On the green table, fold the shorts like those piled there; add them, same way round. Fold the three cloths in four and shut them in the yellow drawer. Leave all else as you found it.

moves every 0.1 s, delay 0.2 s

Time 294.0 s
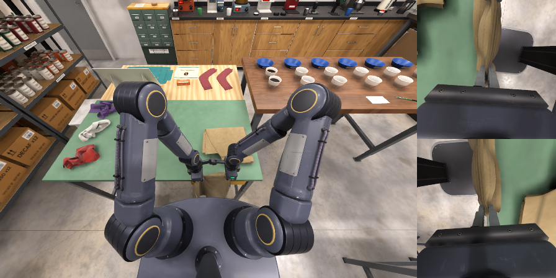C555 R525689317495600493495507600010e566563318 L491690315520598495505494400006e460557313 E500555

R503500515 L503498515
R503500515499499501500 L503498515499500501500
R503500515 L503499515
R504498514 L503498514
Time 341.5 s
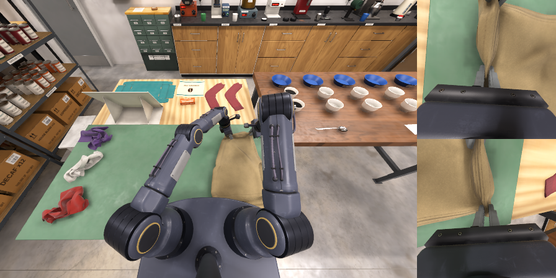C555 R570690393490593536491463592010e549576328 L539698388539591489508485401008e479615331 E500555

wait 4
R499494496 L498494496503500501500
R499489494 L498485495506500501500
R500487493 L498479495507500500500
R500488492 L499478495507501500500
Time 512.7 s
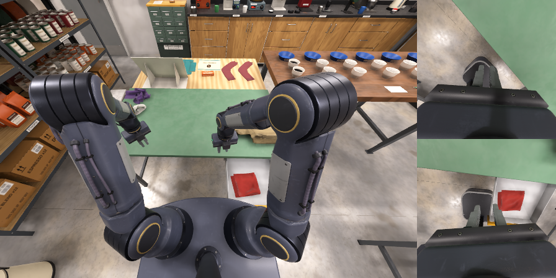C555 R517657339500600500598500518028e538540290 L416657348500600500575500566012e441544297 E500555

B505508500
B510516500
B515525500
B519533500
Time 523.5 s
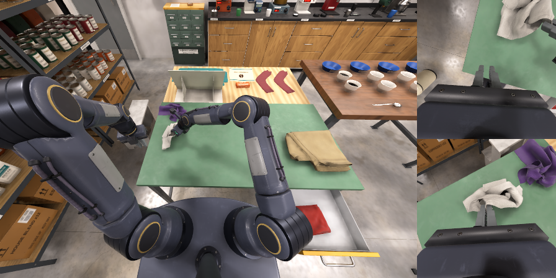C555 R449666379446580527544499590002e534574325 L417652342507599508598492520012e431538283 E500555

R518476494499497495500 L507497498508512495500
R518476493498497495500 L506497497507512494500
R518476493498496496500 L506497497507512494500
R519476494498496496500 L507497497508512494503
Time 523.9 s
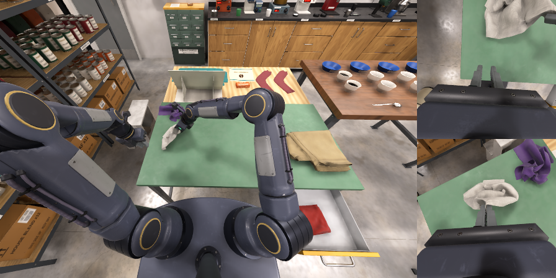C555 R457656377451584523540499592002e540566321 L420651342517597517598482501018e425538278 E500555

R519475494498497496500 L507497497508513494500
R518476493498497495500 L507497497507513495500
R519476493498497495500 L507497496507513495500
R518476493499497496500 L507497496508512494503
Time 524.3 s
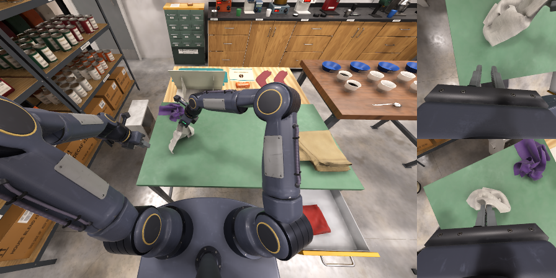C555 R464647375454587518535499594002e544562318 L422650341528593523595475482021e421539275 E500555

R518476493499497496500 L506497496508512494500
R518476493498497495500 L506497497507512494500
R519475494498497495500 L507497497507513494500
R519476494498496496500 L507497496508513495503
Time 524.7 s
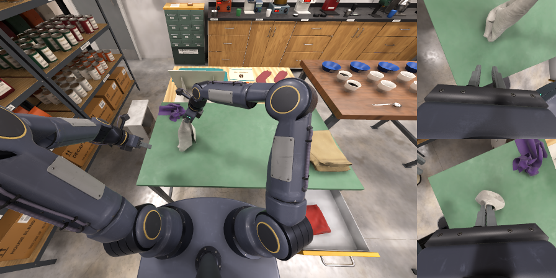C555 R472635372460591514531499595002e550555312 L425649339542587527586470459024e417540274 E500555

R520477493498496496500 L509497496508512494500
R520477493499497495500 L511498498508511494500
R521478492499497495500 L515499500510509493500
R522480491499496496500 L520500502511508492500
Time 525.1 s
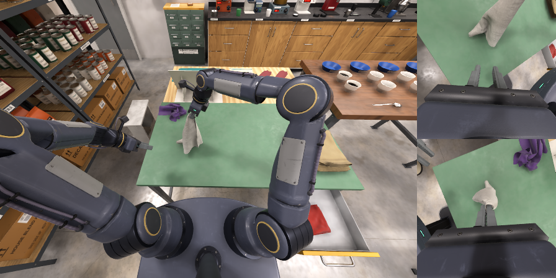C555 R479627369465593509526500597002e553552309 L428648339553580527576469443027e415541275 E500555

R523480491499496496500 L522501503511507491500
R523480491499496496500 L523500503511507491500
R523480491499497496500 L522500502511506491500
R523481490500497496500 L522500502511506492500
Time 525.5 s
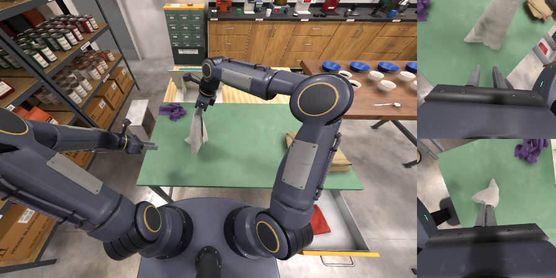C555 R489617366471596507521500598002e557548304 L435648340566569531564471429027e411544278 E500555

R523481491500496496500 L522500502511507492500
R522481491499496495500 L522500502511507491500
R522480491499496495500 L521500502511507491500e491516518
R522480491499496496500 L521500502511507491500
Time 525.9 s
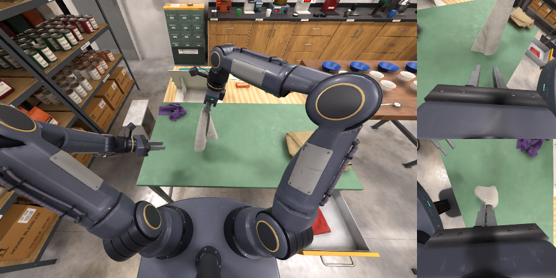C555 R498609363476597505516499599002e561545299 L445649341577554534553476418027e407549283 E500555

R523480491499497496500 L522500501511506491500
R523481491499497496500 L521500501511506492500
R523480490500496496500 L521500501511507492500
R523480490499496496500 L521500501511507491500
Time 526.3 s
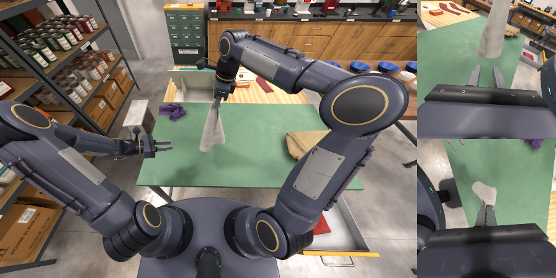C555 R508600359483598502510499599002e564542294 L454649343587537533541484410027e402556291 E500555

R523480491499496496500 L521499501511506491500
R521482492499497496500 L519500501511506492500
R513488494500498497500 L512500500507504495500
hold
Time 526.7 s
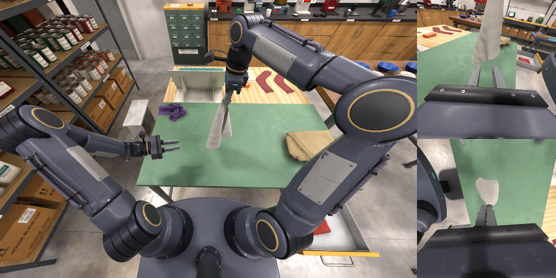C555 R519591355489599501504500600002e568540288 L464649344594517528529497404027e397568300 E500555

hold
R501500499
hold
hold
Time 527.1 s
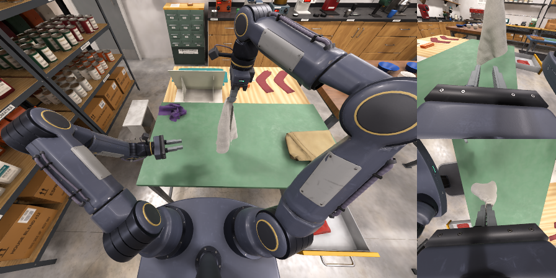C555 R521589354491600500503500600002e568540288 L466649344596514526527500404027e397569300 E500555

hold
hold
hold
hold
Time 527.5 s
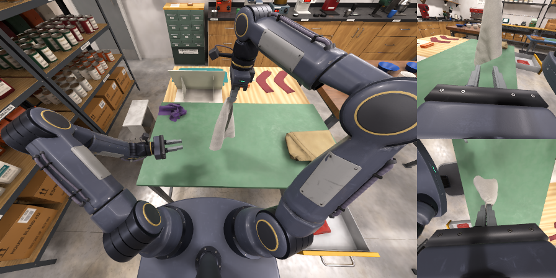C555 R521589354491600500503500600002e568540288 L466649344595514526527500404027e397569300 E500555

hold
hold
hold
hold
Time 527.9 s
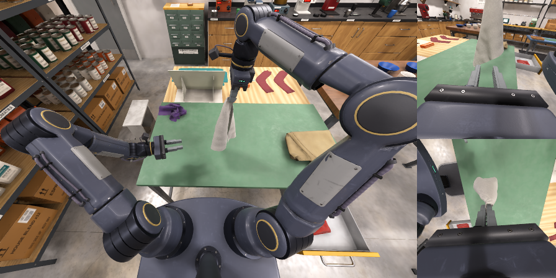C555 R521589354491600500503500600002e568540288 L466649344595514526527500404027e397569300 E500555

hold
hold
hold
hold
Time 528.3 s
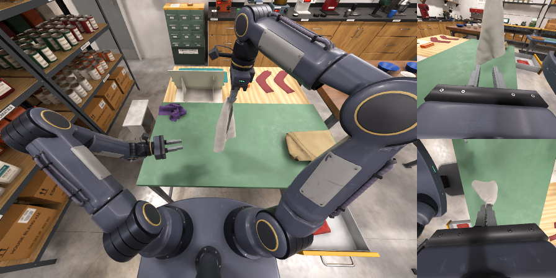C555 R521589354491600500503500600002e568540288 L466649344595514526527500404027e397569300 E500555

hold
hold
hold
hold
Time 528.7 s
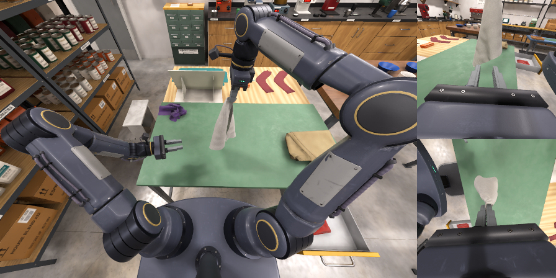C555 R521589354491600500503500600002e568540288 L466649344595514526527500404027e397569300 E500555

hold
hold
hold
hold
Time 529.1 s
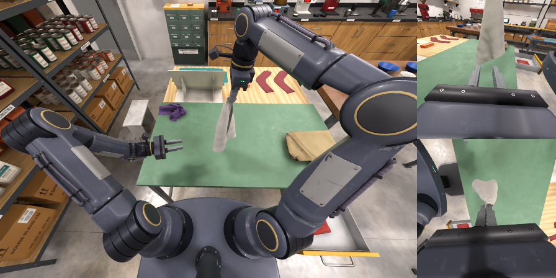C555 R521589354491600500503500600002e568540288 L466649344595514526527500404027e397569300 E500555

hold
hold
hold
hold
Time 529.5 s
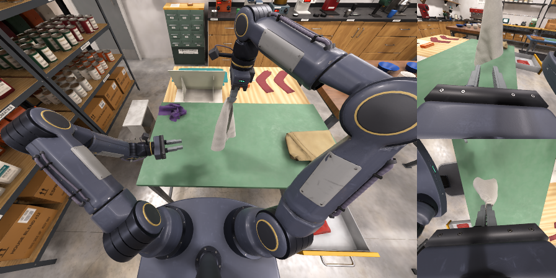C555 R521589354491600500503500600002e568540288 L466649344595514526527500404027e397569300 E500555

hold
hold
hold
hold
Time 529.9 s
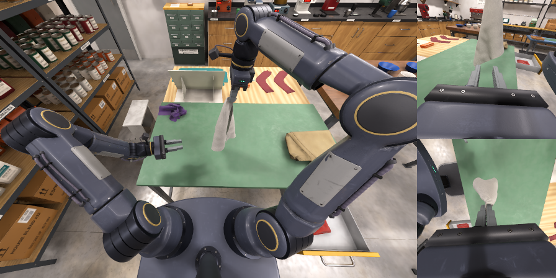C555 R521589354491600500503500600002e568540288 L466649344595514526527500404027e397569300 E500555

hold
hold
hold
hold
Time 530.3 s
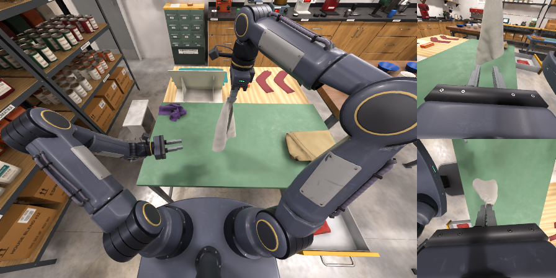C555 R521589354491600500503500600002e568540288 L466649344595514526527500404027e397569300 E500555

hold
hold
hold
hold
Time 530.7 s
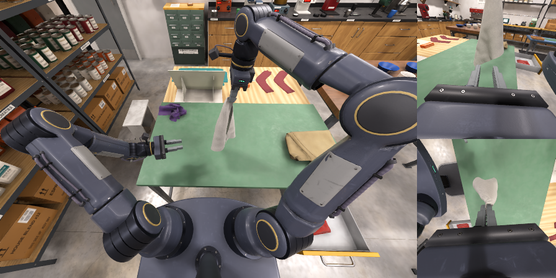C555 R521589354491600500503500600002e568540288 L466649344595514526527500404027e397569300 E500555

hold
hold
hold
hold
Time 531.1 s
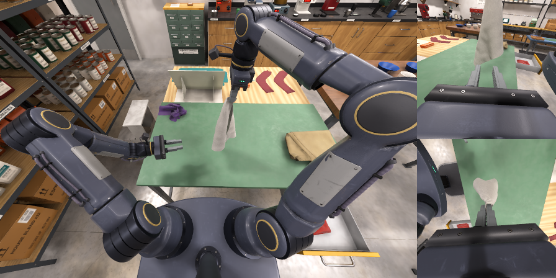C555 R521589354491600500503500600002e568540288 L466649344595514526527500404027e397569300 E500555

hold
hold
hold
hold
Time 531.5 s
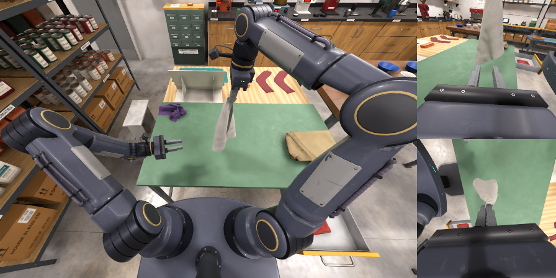C555 R521589354491600500503500600002e568540288 L466649344595514526527500404027e397569300 E500555

hold
hold
hold
hold
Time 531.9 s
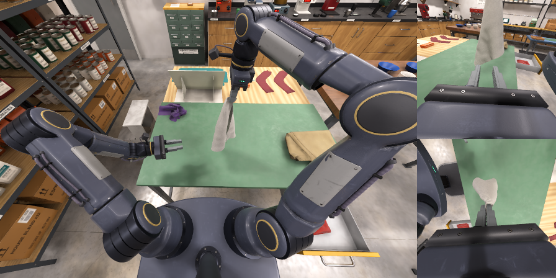C555 R521589354491600500503500600002e568540288 L466649344595514526527500404027e397569300 E500555

hold
hold
R500499499500505500500 L503499499
R500499499500511499500 L504498500
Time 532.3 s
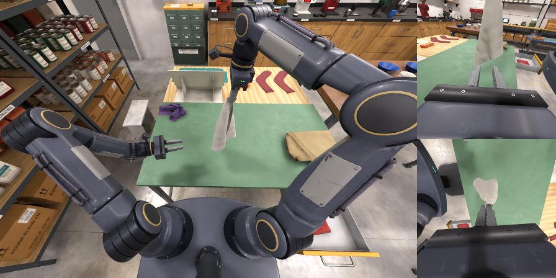C555 R521589354491600500503500600002e568540288 L466649344595514526527500404027e397569300 E500555

R501499499500513499500 L505498500
R501499498500514499500 L505498500
R501499498500514500500 L505499500
R501500499499513500500 L504499499
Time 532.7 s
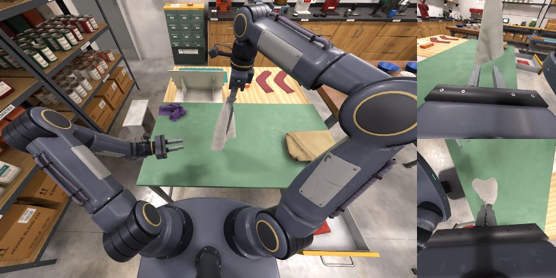C555 R521589354493600502522500598002e567539287 L468649344595514526527500404027e398569301 E500555

R501500499499513499500 L504498499
R500499499500514499500 L505498500
R500499499500514499500 L505498500
R501499498500514499500 L505498500
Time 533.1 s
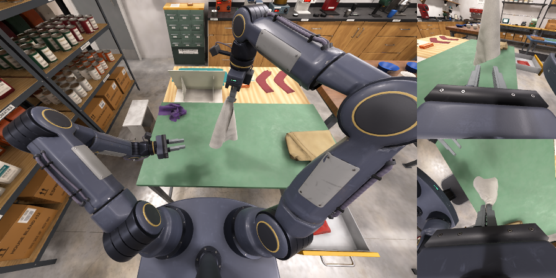C555 R521589354494600502541501591002e566539287 L470648344595514526527500404027e398569301 E500555

R501500498500513500500 L504498500
R501499499500513500500 L504499500
R501499499500513499500 L505499500
R500500499499514499500 L505498500
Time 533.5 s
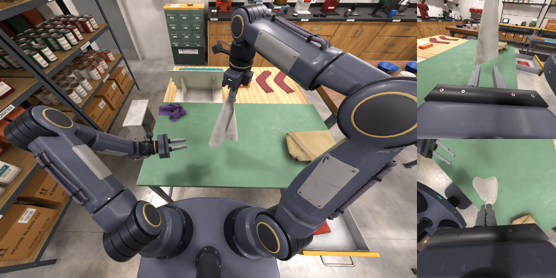C555 R521589354495600503559500581002e565539286 L471648345595514526527500404027e399569302 E500555

R500500498499514499500 L505498499
R501499499500513500500 L505498499
R501499499500513500500 L506498500
R501499498500514500500 L508498500
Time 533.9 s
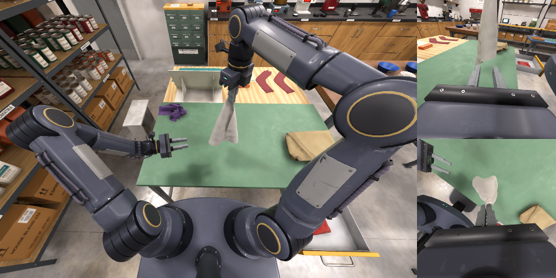C555 R521589354497600503574500567002e564538286 L473648345596514526527500404027e399569302 E500555

R501499499500514500500 L509499500
R501499499500514500500 L509499500
R500500499499513500500 L509498501
R500500499499513500500 L509498501500500501497
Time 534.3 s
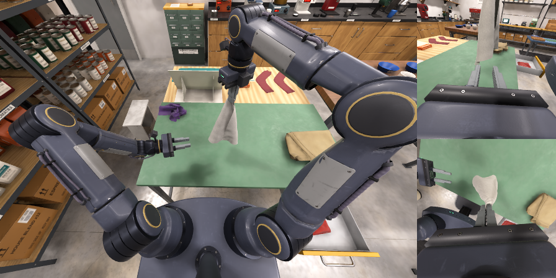C555 R521589354498600503585500552002e563538286 L476647346595514526527500404027e400569303 E500555

R501499499500514500500 L509498500
R501499498500514500500 L509498500
R501499498500513500500 L509498501
R501500499499513500500 L509498501e506500505
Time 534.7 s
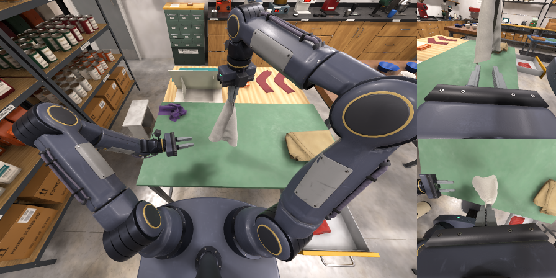C555 R521589354499600502595501531002e562538286 L480647346595514526526500404025e401568304 E500555

R500500499499514500500 L509498500
R500499499500514499500 L509499500
R501499498500513499500 L509498500
R501500498499513500500 L509498500500500500497
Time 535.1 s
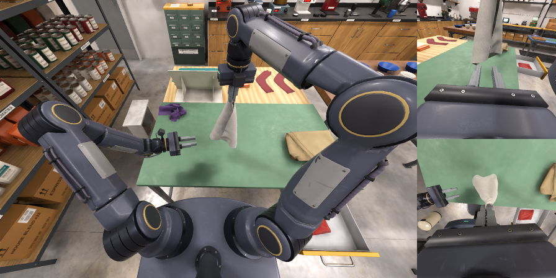C555 R521589354500600501599500510002e560538286 L484646347595514526527500404024e403568306 E500555

R500500499499514500500 L509498501
R500499499500513500500 L509499501
R501499499500507500500
L502499499
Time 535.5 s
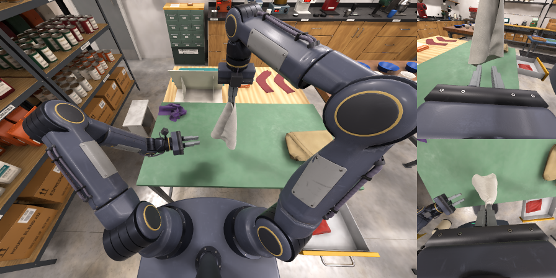C555 R521589354500600500600500490002e559538286 L488646348595514526526500404021e405569307 E500555

hold
hold
hold
hold
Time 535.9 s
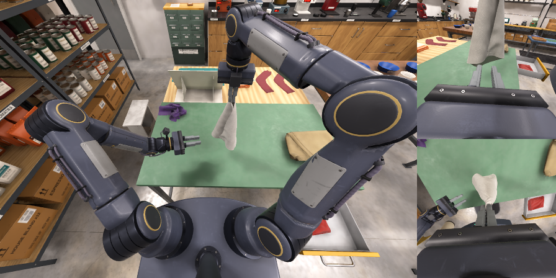C555 R521589354500600500599500489002e559538286 L488646348595514526526500404021e405569307 E500555

hold
hold
hold
hold
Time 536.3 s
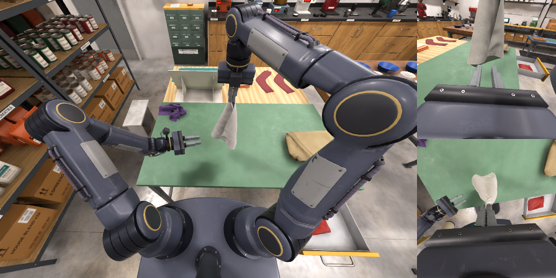C555 R521589354500600500599500489002e559538286 L488646348595514526527500404021e405569307 E500555

hold
hold
hold
hold
hold
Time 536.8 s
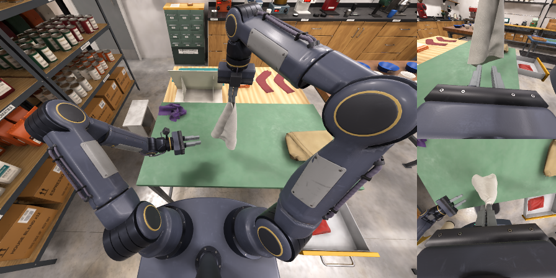C555 R521589354500600500599500489002e559538286 L488646348595514526527500404021e405569307 E500555

hold
hold
hold
hold
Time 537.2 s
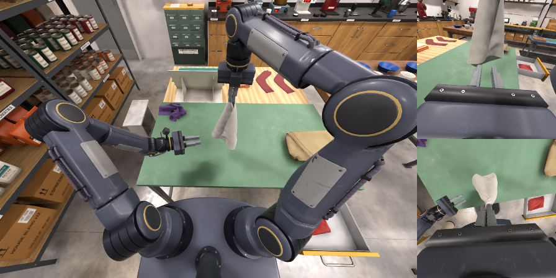C555 R521589354500600500599500489002e559538286 L488646348595514526527500404021e405569307 E500555

L507501499
L515502499
L518502499
L517502500
R500499498 L517503499
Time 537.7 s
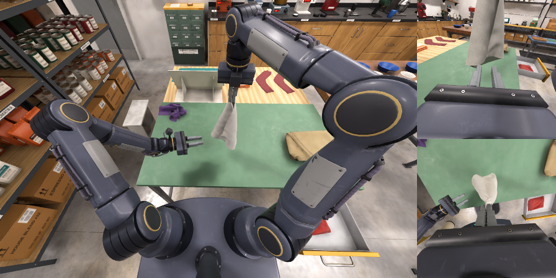C555 R521589354500600500599500489002e559538286 L492647348595514526527500404021e406570309 E500555

L517503499
L518503499500500499500
L517502500e488520505
L513502501e479526501
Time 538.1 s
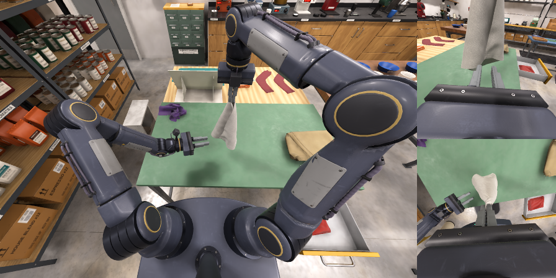C555 R521589354500600500599500489002e559538286 L501648348596514526526500404021e408574314 E500555

R500499499500501500500 L509501503e482522500
L508500503e489518501
L509500503e490516501
L509501503e492517502
